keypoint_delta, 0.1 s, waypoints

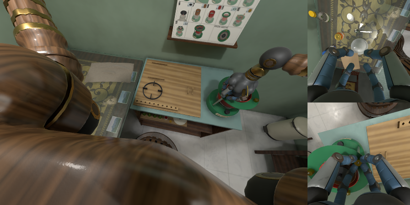R 461 567 317, 0 100 0, -35 0 94, 18, tips 0 -20 177, 17 1 178, 3 17 178, -20 3 178. L -694 345 169, -1 100 0, 69 0 72, 50, tips 0 35 179, 35 0 178, 0 -34 179, -35 0 179. Base. Camera 1556, 0 91 42, 100 0 0

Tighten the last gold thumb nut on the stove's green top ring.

R502500500478500513522500484t500522486i468500478m494468477r535494476 L501499499503501504497501497t500500500i500500500m500500500r501500500 B500500500
